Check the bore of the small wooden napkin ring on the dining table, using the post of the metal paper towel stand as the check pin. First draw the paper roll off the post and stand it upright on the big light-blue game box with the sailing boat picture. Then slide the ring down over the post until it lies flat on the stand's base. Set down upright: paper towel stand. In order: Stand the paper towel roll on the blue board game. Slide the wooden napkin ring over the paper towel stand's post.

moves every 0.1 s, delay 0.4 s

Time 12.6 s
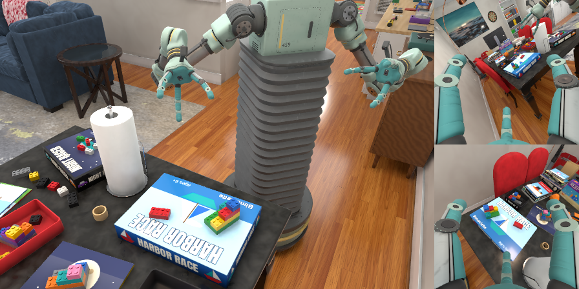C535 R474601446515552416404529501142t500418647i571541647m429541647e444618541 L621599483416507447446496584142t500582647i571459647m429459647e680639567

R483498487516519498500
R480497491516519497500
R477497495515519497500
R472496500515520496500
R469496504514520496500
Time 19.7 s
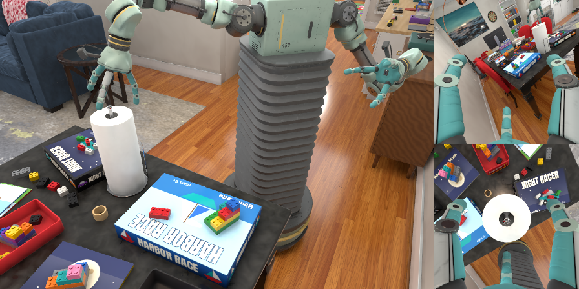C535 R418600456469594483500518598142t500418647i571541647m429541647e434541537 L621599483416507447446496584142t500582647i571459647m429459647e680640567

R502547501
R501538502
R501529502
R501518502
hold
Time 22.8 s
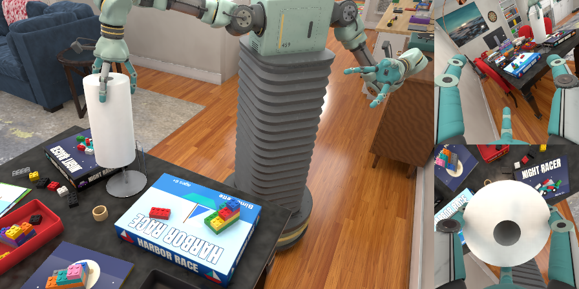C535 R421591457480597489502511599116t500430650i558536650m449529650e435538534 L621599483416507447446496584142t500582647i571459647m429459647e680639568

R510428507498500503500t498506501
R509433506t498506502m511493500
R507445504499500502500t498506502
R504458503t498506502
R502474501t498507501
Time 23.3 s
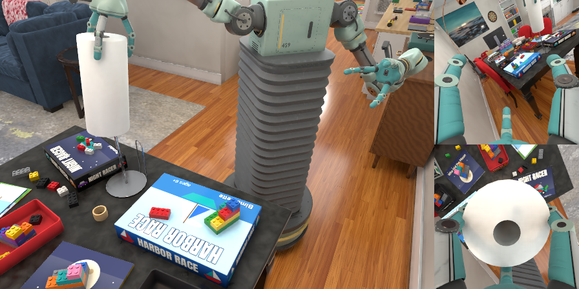C535 R423562459476596487501513599114t500431649i558534650m450529649e444520535 L621599483416507447446496584142t500582647i571459647m429459647e680639567

R501486502t498507501
Rt498506501
Rt498506501
R501497502t498506501i493493502
Rt498506501
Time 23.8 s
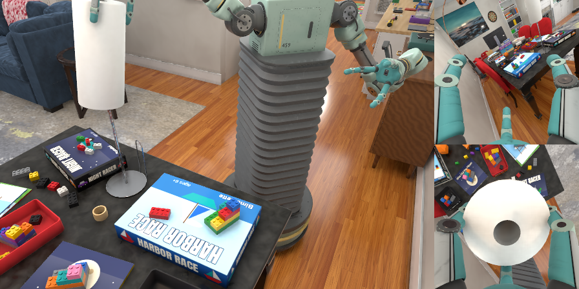C535 R426542460474596486501514599113t500431650i558534650m450528650e453508534 L622599483416507447446496584142t500582647i571459647m429459647e680639567

R506496498t498505501i493494502
R514495493t498505502
R526496484499499500500t498506502
R539499476499497499500t498506502i494494502
R547508469500494498500t498507501m510493500e508502474
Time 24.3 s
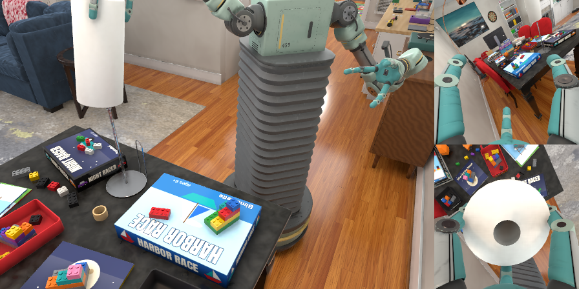C535 R426541460474596486501514599112t500432649i558534650m451528650e454507533 L621599483416507447446496584142t500582647i571459647m429459647e680639567

R551520466501489496500t498507501e505508470
R547531466503484495500t498506501e501514469
R540538469505480495500t498506501m511493500
R533541474506478495500t498506501
R528544477506477495500t498506501
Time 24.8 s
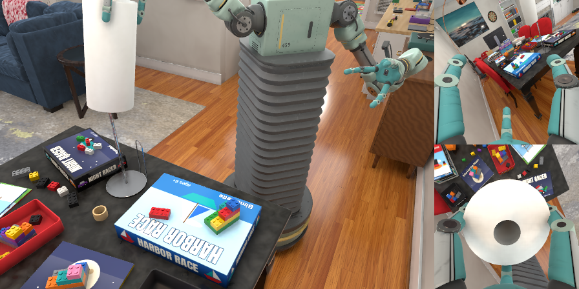C535 R437542451476596485498514599113t500432650i559534650m451528650e457506528 L621599483416507447446496584142t500582647i571459647m429459647e680639567

R526548480506477495500t498506502
R525554481507477495500t498506502
R523559484507479495500t498506502m510494500
R521564487506483495500t498507501i494494502
R517567491504487496500t498507501m509494500e489535478
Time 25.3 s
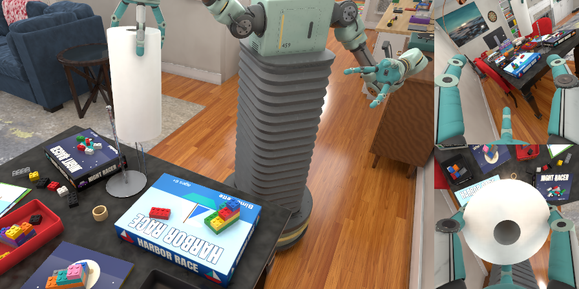C535 R452557439486598488472508596112t500432650i559534650m451528650e457511517 L621599483416507447446496584142t500582647i571459647m429459647e680640567

R514569494503491497500t498507501
R509566498t498506501i493494502
R506560500t498506501
R503549502t498506501
R502538502t498506501
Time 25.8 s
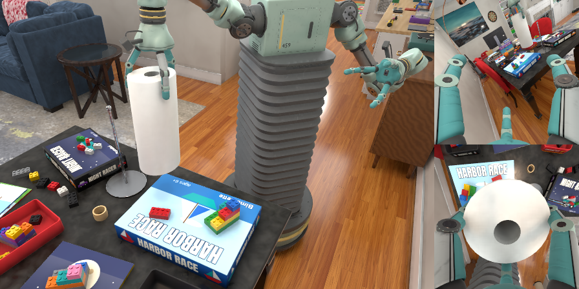C535 R460582433494600494449502586112t500432650i560534650m452527650e455522508 L621599483416507447446496584142t500582647i571459647m429459647e680640567

R502528502t498505501
R501523502t498505502
R501516501t498506502
Rt498506502m508496500
R501503501t498507501i494493502
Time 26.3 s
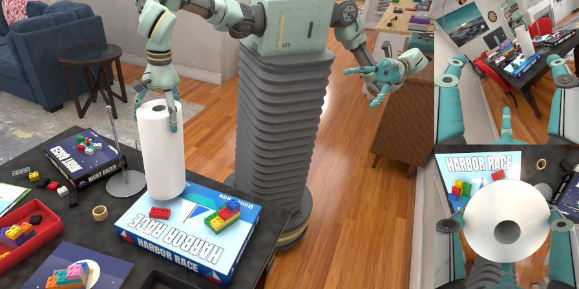C535 R462604432496600495447502585112t500432650i560534650m453527650e451533504 L621599483416507447446496584142t500582647i571459647m429459647e680639567

Rt498507501m508495500
Rt498507501
Rt498506501i493494502
Rt498504501i494496501m506496500
Rt499501501i498499501m502499500
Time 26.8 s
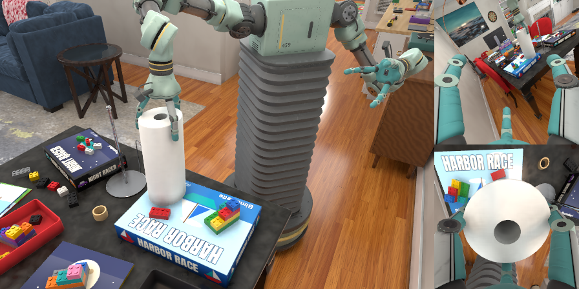C535 R462609432496600495447502585112t500432650i561534650m453527650e450536503 L622599483416507447446496584142t500582647i571459647m429459647e680639567

Rt500499500i501500500m499500500
Rt500499500i502501500m498501500
Rt500498500i501500501m497501501
Rt500497500m496502501
Rt500494499i503501500m487507499
Rt500494498i504502499m486508498
Rt500496498i505503498m488507497
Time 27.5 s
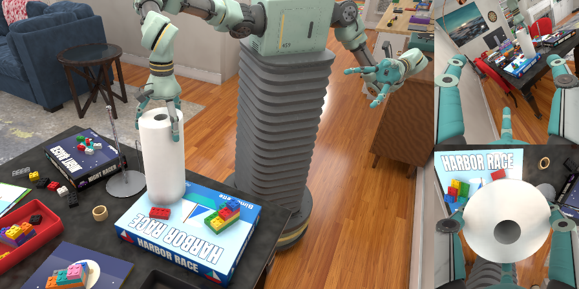C535 R462610432495600495447502585117t500429649i563536649m452528650e450536503 L622599483416507447446496584142t500582647i571459647m429459647e680639567

Rt500498498i504503498m493504498
R499497502t500496498i503503498m493504498
R496489502t500496498i501501499
R492477501t500497499i499500500m496502499
R491461501t500501501e504487503
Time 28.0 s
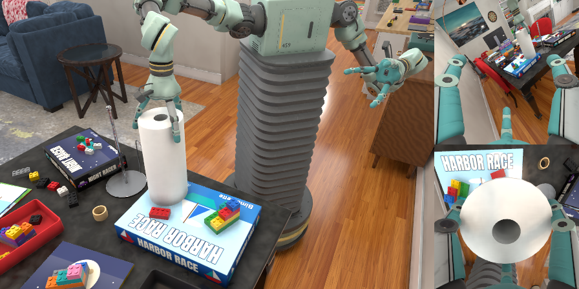C535 R462610432495600495447502585140t500420647i570540648m437537649e450536503 L621599483416507447446496584142t500582647i571459647m429459647e680639567

R491448502499499501500t500502502
R486446505497498502500
R477452507494497503500t500506501i496497500m503498500
R461470508490496504500i495497500m504498500
R448488507486495503500t500508500i493496500m507496500
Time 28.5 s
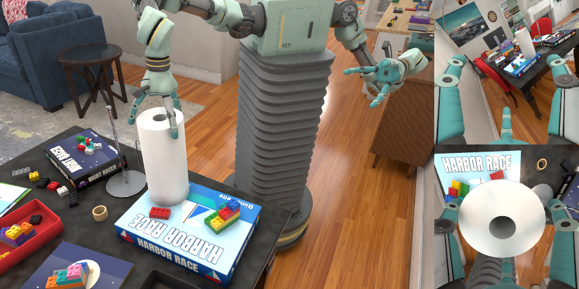C535 R460605432496600495447502585142t500416645i571541646m429541647e450534504 L621599483416507447446496584142t500582647i571459647m429459647e680639567

R440506504483495502500t500510500i490494500m509495500
R437519499482495500500t500509500i490494500m509495500e465553531
R439529494481495498500t500507500i490494500m509495500e468565525
R442535491481495495500t500505500i490494500m509495500e474572519
R449537489482496493500t500505500i490494500m509495500e482565513
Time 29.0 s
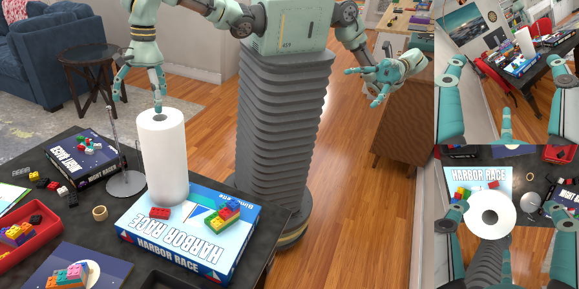C535 R449590433493599485443508582136t500424647i566538647m434538647e446531513 L622599483416507447446496584142t500582647i571459647m429459647e680639567

R456537488483496492500t500507500i490494500m509495500e490546509
R461538488483497490500t500508500i490494500m509495500e494532503
R461539488483499488500t500508500i490494500m509495500e499526498
R462539490483501486500t500508500i491495500m509495500
R463537492484503486500t500508500i496498500m509495500
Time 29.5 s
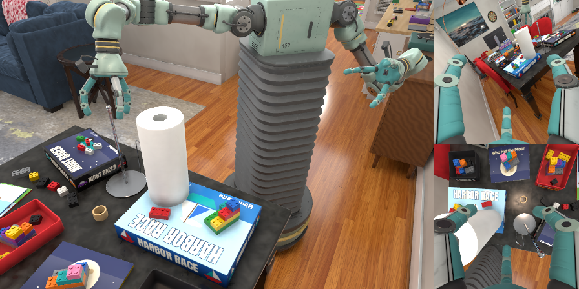C535 R425600431499592461439530573104t500436647i549528647m449530647e434555523 L621599483416507447446496584142t500582647i571459647m429459647e680640567

R470532495486503487500t500508500i497498500m504497500
R479524498489503490500t500511500m503498500
R488515501493502493500t500504499i492496498m507496498
Rt500515496i479488493m522488493
Rt500504499i496498499m504498499
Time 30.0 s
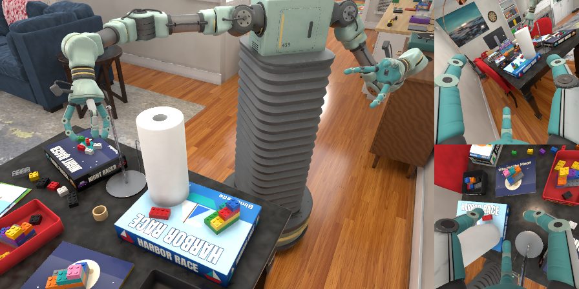C535 R410615425514580442445555563075t500449647i536521647m462522647e433566523 L622599483416507447446496584142t500582647i571459647m429459647e680639568

Rt500500501i507504502m493504502
R501499502
hold
hold
hold
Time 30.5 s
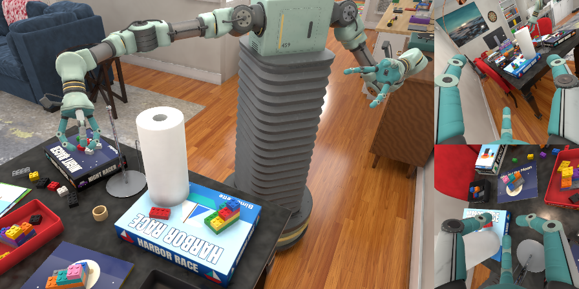C535 R404622424520572434453566558043t500464645i523513643m477513644e434574520 L621599483416507447446496584142t500582647i571459647m429459647e680639568

hold
R502501502e500503501 L501502502e499504498
R502506502e500508501 L501507502e499509498
R502514502499500500500e500516501 L501515502e499517498
R501521502e500524500 L501522501e500523499
R501529502e500530500 L501530501e499528501
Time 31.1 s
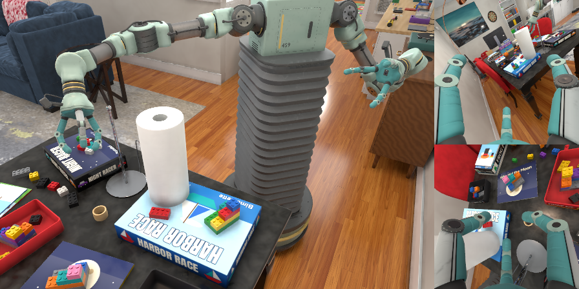C535 R404622424520572434453566558063t500460647i534520647m465520647e434574520 L621599483416507447446496584142t500582647i571459647m429459647e680639567

R501532502e501533499 L501533501e499530501
R502532503e501533499 L501533501e499531501
R501529503e500532499 L501530502e499530500
R501526503e500530500 L501527502e500529498
R501527502e500530499 L501528502e500529498
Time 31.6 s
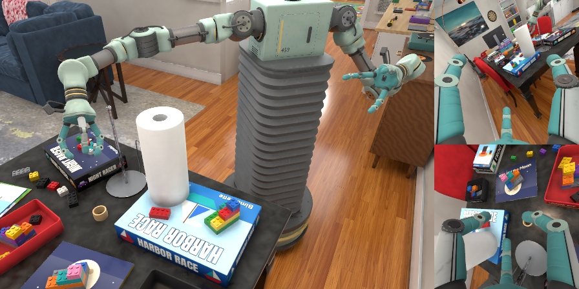C535 R404628424520572433453567558063t500460647i534520647m465520647e434580520 L621605483416507447446496584142t500582647i571459647m429459647e680646568

R501528502e500531499 L500528501e500529498
R502526502e500530499 L500527501e500528498
R502526502e500529499 L500526501e500527498
R502524502e500528500 L501525501e500527498
R501524502e500528499 L501525502e500527498
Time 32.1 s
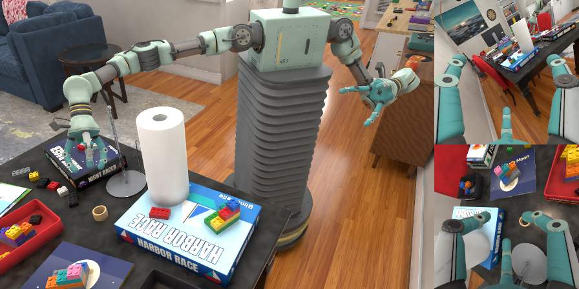C535 R404641424520572433453567558063t500460647i534520647m465520647e434592520 L622618483416507447446496584142t500582647i571459647m429459647e680657569

R501525502e500529499 L501526501e500528498
R501526502e500529499 L501526501e500528498
R501527502e500530499 L501527501e500528499
R501526502e500529499 L501527501e500528499
R501524502e500529500 L501525502e501527498
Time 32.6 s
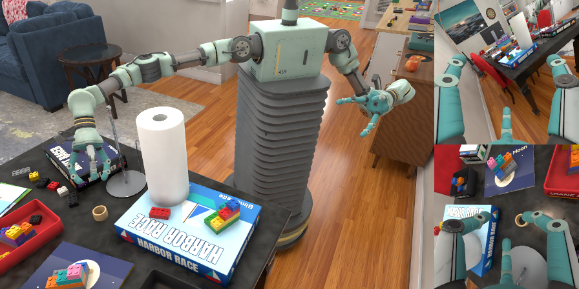C535 R404652424520572433453567558063t500460647i534520647m465520647e434603520 L621629483416507447446496584142t500582647i571459647m429459647e680668568

R501520502e500527500 L501521502e502526495
R501513502e500521500 L501515502e502520495
hold
hold
R502499502 L500500501
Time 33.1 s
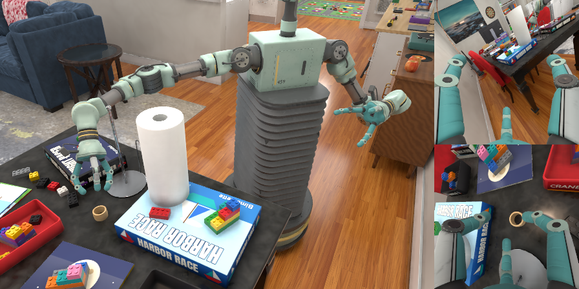C535 R404663424520572433453567558063t500460647i534520647m465520647e434614520 L622640483416507447446496584142t500582647i571459647m429459647e680679568

hold
hold
hold
R503506498 L501500501
R504513494
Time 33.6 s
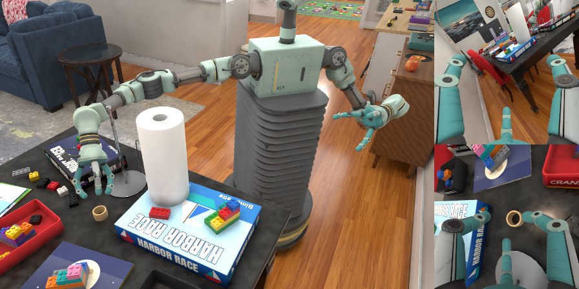C535 R404666424520572433453567558063t500460647i534520647m465520647e434618520 L622643483416507447446496584142t500582647i571459647m429459647e680684567

R506521489
R506525486
R506524486
R505520488
R504515491
R504512493
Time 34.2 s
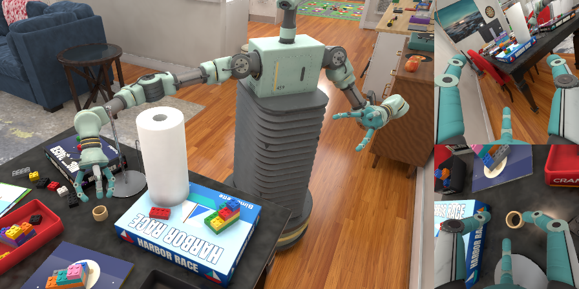C535 R405670422520572433453567558063t500460647i534520647m465520647e435622518 L621643483416507447446496584142t500582647i571459647m429459647e680684567

R503508496
hold
hold
Rt500505500i496498500m504498500
Rt500512500i490494500m510495500
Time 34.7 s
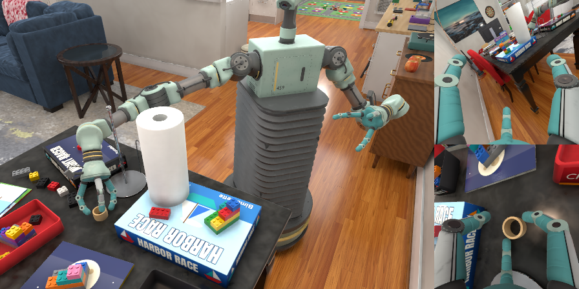C535 R406678417520572433453567558063t500460647i534520647m465520647e440629510 L621644483416507447446496584142t500582647i571459647m429459647e680684567

Rt500504499i495497499m505498499
Rt500507498i491495497m510494497
Rt500509497i488493496m513493496
hold
hold
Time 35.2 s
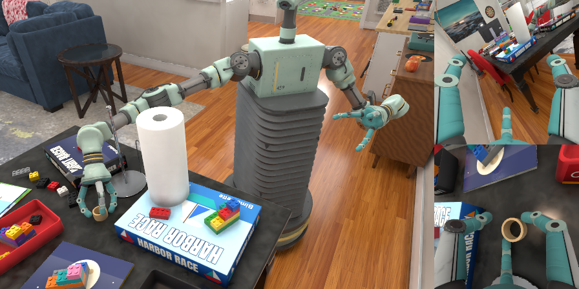C535 R407680416520572433453567558054t500465647i530517647m469517647e441630508 L621644483416507447446496584142t500582647i571459647m429459647e680684567

Rm510497497
R501497502
R502488502
R502477502
R501461502
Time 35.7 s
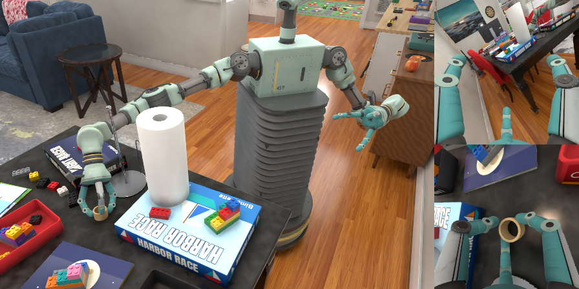C535 R407680416520572433453567558037t500477644i526511645m474511646e441630508 L622644483416507447446496584142t500582647i571459647m429459647e680684567

R501449503499500500500
R501438504498499500500
R502431505497498499500
R502427506497497498500
R503426507496497498500
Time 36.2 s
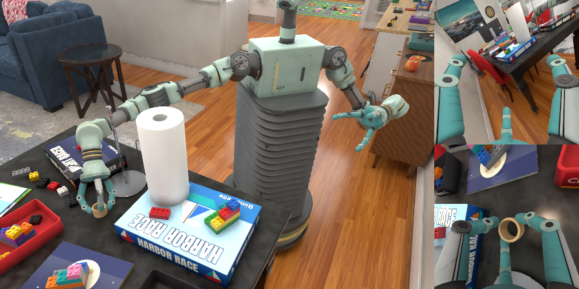C535 R407675416520572433453567558036t500477644i525510645m474511646e440627510 L621644483416507447446496584142t500582647i571459647m429459647e680684567

R505426508496497498500
R506426509496497498500
R508426512
R510426515
R512428519
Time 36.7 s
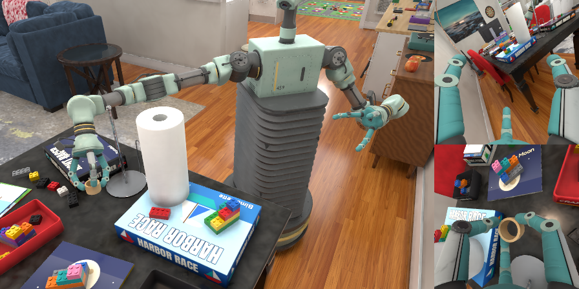C535 R407649417522569431452569554036t500477644i525510645m474511646e438618512 L621644483416507447446496584142t500582647i571459647m429459647e680684567

R514430524500500501500
R515434532501500502500
R516438540501500504500
R516445549502498505500
R515454555501496507500
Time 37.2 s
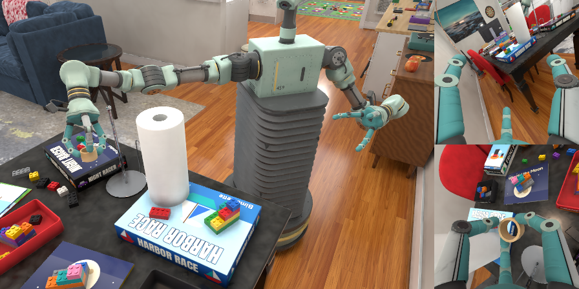C535 R410621421525567430452572551036t500477644i525510645m474511646e438609511 L621644483416507447446496584142t500582647i571459647m429459647e680684567

R513466558501494507500
R510477558500493507500
R507489548500493506500
R505498536500494505500
R504502522
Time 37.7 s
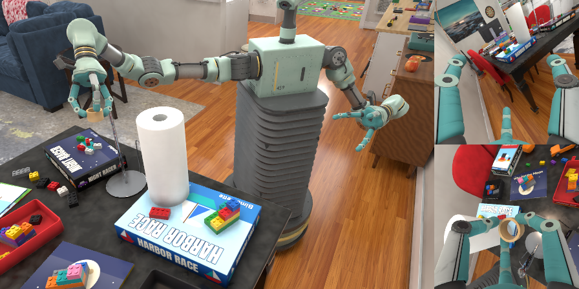C535 R415598436522569431448568551036t500477644i525510645m474511646e436604517 L621644483416507447446496584142t500582647i571459647m429459647e680684567

R503502511500497501500
hold
R501499502
hold
hold
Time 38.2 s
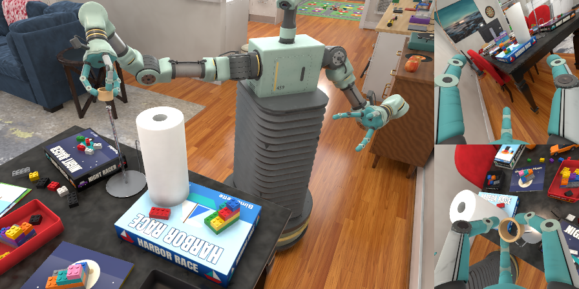C535 R418594454522571433438563547036t500477644i525510645m474511646e432607528 L621644483416507447446496584142t500582647i571459647m429459647e680684567

R499507502
R498517502
R498526502
R499530502
R500531501500500500500
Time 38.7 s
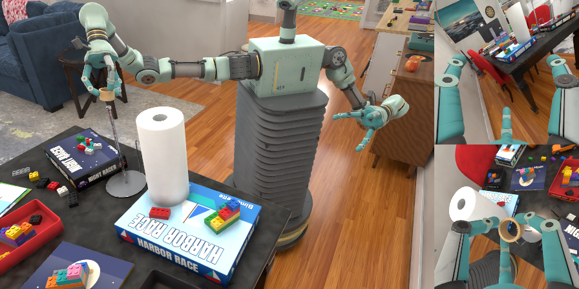C535 R418594454523571433438563546036t500477644i525510645m474511646e431607529 L621644483416507447446496584142t500582647i571459647m429459647e680684567

R501533501
R501539501
R501547502e498523526
R501557502
R501566502
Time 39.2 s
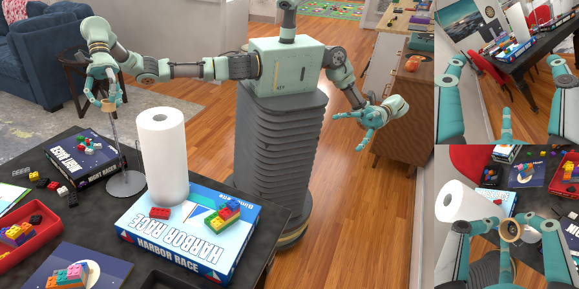C535 R418605455523571433438563546036t500477644i525510645m474511646e429611537 L621644483416507447446496584142t500582647i571459647m429459647e680684567

R501571501
R501574501e502530523
R501573501e504532520
R501574502e505532517
R501573502e506531514
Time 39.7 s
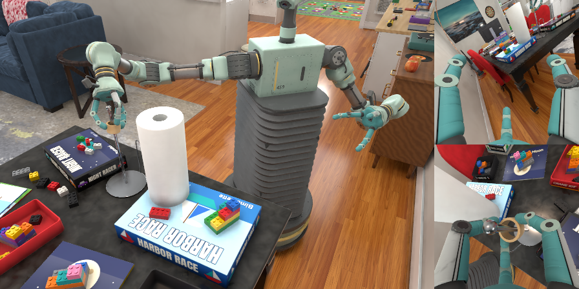C535 R418626455522571434438563546036t500477644i525510645m474511646e428619547 L621644483416507447446496584142t500582647i571459647m429459647e680684568

R501571502e507530511
R501563502
R501554501
R501541501
R501531501
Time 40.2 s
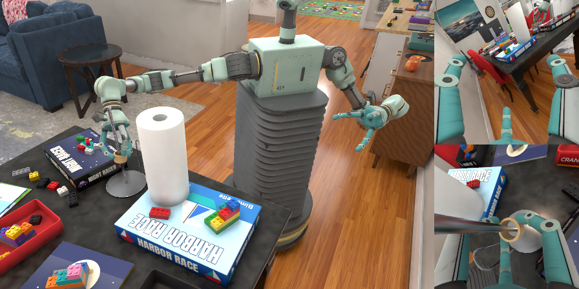C535 R418655454523571434438563546036t500477644i525510645m474511646e430631556 L621644483416507447446496584142t500582647i571459647m429459647e680684567

R500523502
R500518501
R500511501
R501505501
hold
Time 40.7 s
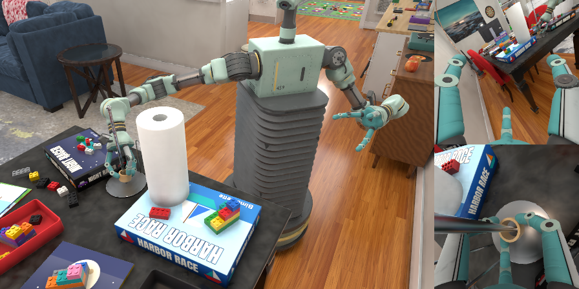C535 R418675454523571434438563546036t500477644i525510645m474511646e432639558 L621644483416507447446496584142t500582647i571459647m429459647e680684567

Rm510499497
hold
hold
Rt500499501i492499498m507500498
Rt500493502i498503500m501503500
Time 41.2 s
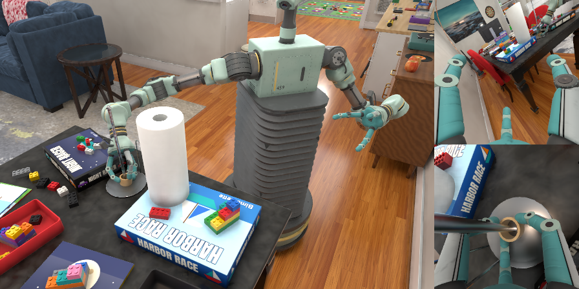C535 R418679455523571433438563546036t500477644i526510645m475510645e432641558 L622644483416507447446496584142t500582647i571459647m429459647e680684567

Rt500487502i506507501m493508501
Rt500486502i508508501m491509502
Ri507508501m491510502
Ri503505501m490511502
Ri501502500m489511502
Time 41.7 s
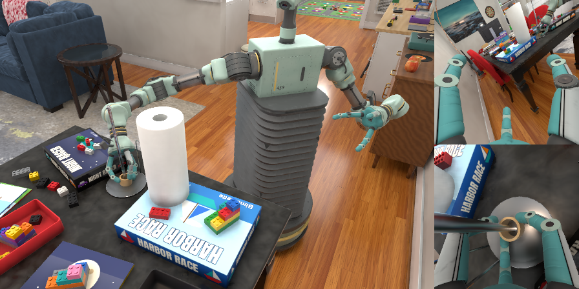C535 R418679455523571434438563546040t500473645i528511646m475510645e433641558 L621644483416507447446496584142t500582647i571459647m429459647e680684567

Rm488512502
R500499502m488512502
R500496502m487513502e501503499
R500492502m487513502
R500487503m487513502
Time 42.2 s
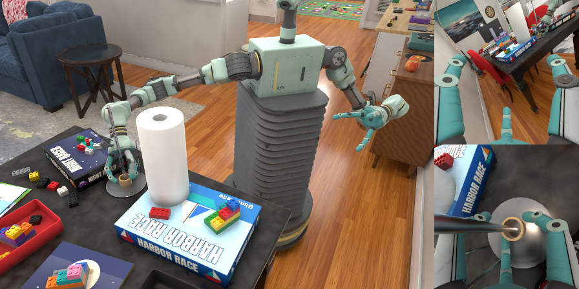C535 R418678454523571433438563546057t500461647i534520647m471514645e432641558 L622644483416507447446496584142t500582647i571459647m429459647e680684567

R499479507m489511501
R498467513
R496454522m499501500
R494445532m507493500e497483520
R492441541m508492500e498483524
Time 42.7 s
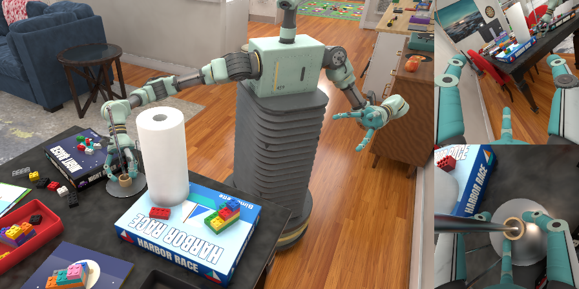C535 R418676455523571434438563546065t500461647i534519647m462523647e432641558 L621644483416507447446496584142t500582647i571459647m429459647e680684567

R491440547500500500500m507494499e499482527
R490441548m504497499e500480527
R491443546e500478525
R493450540e500479520
R495460532
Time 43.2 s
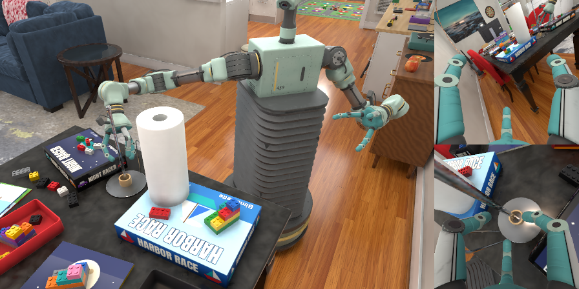C535 R416658465523571433438563546064t500461647i534519647m464522647e432635564 L622644483416507447446496584142t500582647i571459647m429459647e680684567

R497472521
R498484512
hold
hold
hold
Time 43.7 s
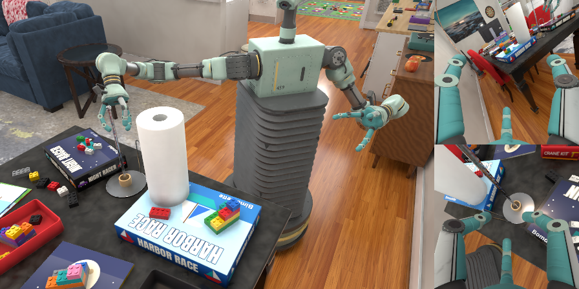C535 R412639481522571434438563547062t500461647i534519647m466520646e432628574 L622644483416507447446496584142t500582647i571459647m429459647e680684567

R501498501
hold
hold
hold
hold
